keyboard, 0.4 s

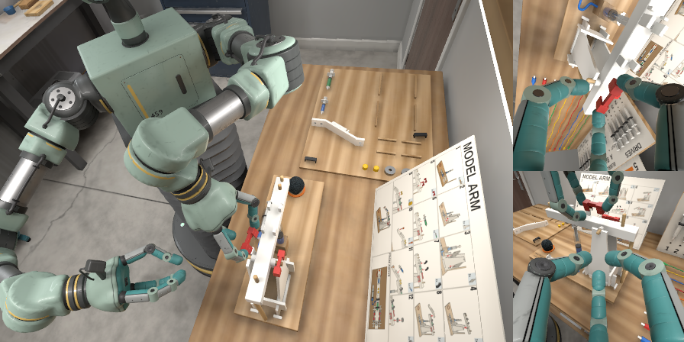R -225 550 179, 94 22 24, 11 49 -87, 20, tips 0 -18 146, 15 9 147, -16 9 147. L -101 527 232, 31 94 -13, 74 -15 65, 43, tips 0 33 146, 18 -10 143, -29 -17 146. Base. Camera 799, -11 81 58, 99 13 0

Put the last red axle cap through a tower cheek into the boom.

R> w1 x1 L> a5 f19 s5 k1 q2 x15
